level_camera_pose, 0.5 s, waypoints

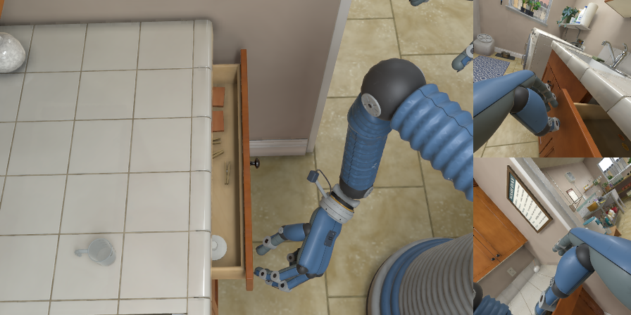R 415 885 718, -92 23 -33, -37 -17 91, 154, tips 26 -17 196, 37 167 199, 7 168 200, -22 168 194. L 44 1339 324, -78 62 -5, -7 0 100, 32, tips 26 -46 198, 42 -103 200, 11 -104 199, -18 -65 106. Camera 1410, -2 91 42, 100 2 0
R604721429408523467463483591154t500500500i500500500m500500500r500500500 L511835331422562495493500600032t500500500i500500500m500500500r500500500

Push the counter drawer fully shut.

R604721429408523467463482591154 L486835331418557499498500600033i499500501m500500499
